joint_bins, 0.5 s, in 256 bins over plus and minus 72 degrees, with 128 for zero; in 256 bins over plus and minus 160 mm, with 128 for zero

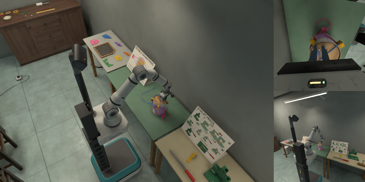R joints 5 38 103 2 39 71, 598 -43 209, 0 2 -100, -98 -22 -1, 15. Torso joints 611. Base. Camera -224 -936 1718, 33 57 -76, 86 -52 -2

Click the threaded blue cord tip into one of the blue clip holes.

129 137 111 134 157 41 45 128 128 128 128
